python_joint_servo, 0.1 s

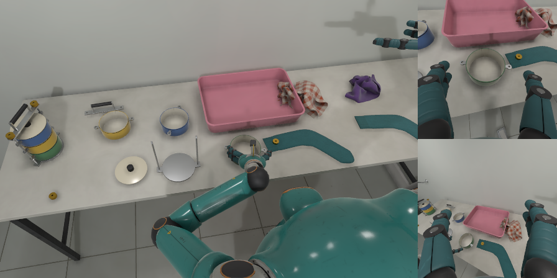R joints 26 83 50 125 -93 84 -57, 386 -375 573, 93 22 -29, 20 -98 -9, 126, tips 0 -75 146, 12 74 147, -12 74 147. L joints 52 28 -59 123 7 -81 150, 450 -41 132, 72 -36 -59, -44 -90 1, 126, tips 0 75 145, 12 -74 147, -12 -74 147. Torso joints 480. Base. Camera -15 322 987, 54 -23 -81, -39 -92 0
right.servo_j([0.460, 1.444, 0.872, 2.176, -1.618, 1.466, -0.992])
right.gripper.move(0.126)
right.move_thumb(0.000, -0.075, 0.146)
right.move_index(0.012, 0.074, 0.147)
right.move_middle(-0.012, 0.074, 0.147)
left.servo_j([0.900, 0.488, -1.038, 2.145, 0.128, -1.420, 2.615])
left.gripper.move(0.126)
left.move_thumb(0.000, 0.075, 0.145)
left.move_index(0.012, -0.074, 0.147)
left.move_middle(-0.012, -0.074, 0.147)
torso.move(0.480)
base.move(0.000, 0.000, 0.000)

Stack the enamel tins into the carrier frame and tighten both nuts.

right.servo_j([0.458, 1.443, 0.870, 2.176, -1.619, 1.465, -0.992])
left.servo_j([0.842, 0.487, -1.066, 2.101, 0.065, -1.350, 2.627])
